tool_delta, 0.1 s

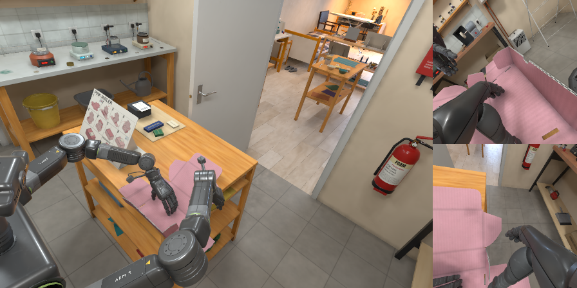R 45 820 677, -39 91 17, 89 32 32, 96, tips 15 -12 123, 21 106 124, 4 106 125, -13 107 122, -28 104 102. L -148 943 732, 3 100 -1, -74 3 67, 96, tips 15 12 122, 21 -105 124, 4 -106 125, -13 -107 122, -28 -104 102. Base. Camera 1807, 7 60 79, 99 -11 0

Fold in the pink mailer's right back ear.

R484556487496510505500t500500500i500500500r500500500 L503502515498501501492t498494501i500500500m500505502 B500500500
